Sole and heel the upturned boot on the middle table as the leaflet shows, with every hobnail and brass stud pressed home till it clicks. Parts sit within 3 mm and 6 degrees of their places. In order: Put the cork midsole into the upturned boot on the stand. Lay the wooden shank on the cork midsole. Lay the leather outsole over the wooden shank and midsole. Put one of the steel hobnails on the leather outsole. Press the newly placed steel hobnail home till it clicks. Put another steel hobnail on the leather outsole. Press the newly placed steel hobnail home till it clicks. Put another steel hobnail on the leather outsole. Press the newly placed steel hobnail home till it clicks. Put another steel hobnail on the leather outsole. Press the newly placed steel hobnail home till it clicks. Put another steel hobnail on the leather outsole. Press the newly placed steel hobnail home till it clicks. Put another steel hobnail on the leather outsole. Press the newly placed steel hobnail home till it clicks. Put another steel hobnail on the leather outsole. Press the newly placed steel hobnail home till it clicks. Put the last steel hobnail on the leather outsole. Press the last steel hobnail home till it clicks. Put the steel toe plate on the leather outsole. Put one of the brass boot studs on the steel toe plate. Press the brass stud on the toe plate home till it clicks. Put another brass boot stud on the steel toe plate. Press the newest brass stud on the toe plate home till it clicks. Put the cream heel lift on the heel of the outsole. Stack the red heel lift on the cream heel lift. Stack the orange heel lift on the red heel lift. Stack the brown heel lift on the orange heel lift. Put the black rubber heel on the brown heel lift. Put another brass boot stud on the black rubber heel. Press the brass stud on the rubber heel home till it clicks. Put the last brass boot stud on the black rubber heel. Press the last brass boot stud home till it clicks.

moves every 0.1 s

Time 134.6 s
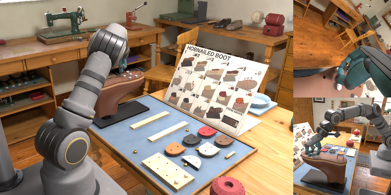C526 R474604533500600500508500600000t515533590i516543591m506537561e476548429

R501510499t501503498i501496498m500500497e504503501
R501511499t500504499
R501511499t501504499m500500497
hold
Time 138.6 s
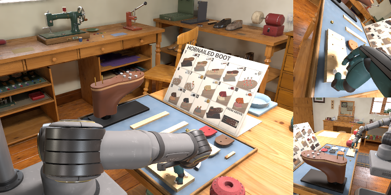C526 R524640410500600500491500600013t515522591i514558592m505537562e475562338

hold
hold
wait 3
R500500501
R500500502
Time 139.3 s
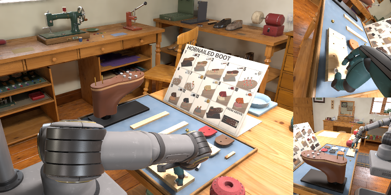C526 R524641410500600500491500600013t515522591i514558592m505537562e475562338

hold
hold
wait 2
R501506500
R501512500
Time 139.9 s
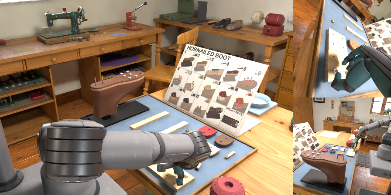C526 R524641410500600500491500600013t515522591i514558592m505537562e476562338

R501516500
R501516501
R500511501
R500506501500500499500
